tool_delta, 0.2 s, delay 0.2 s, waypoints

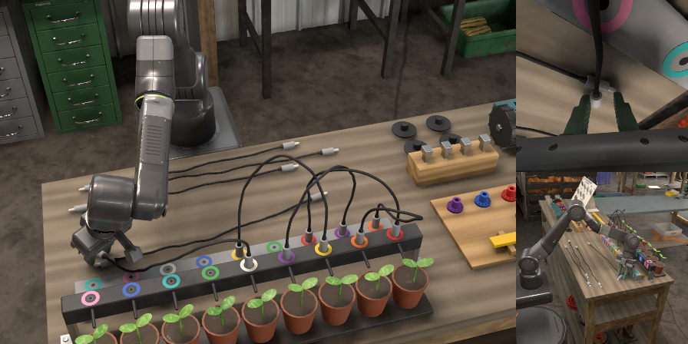R -331 1033 882, -29 93 24, -64 0 -77, 30. Base. Camera 1056, -1 68 73, 100 1 0

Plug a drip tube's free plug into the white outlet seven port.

R501500504500500500500 B500500500
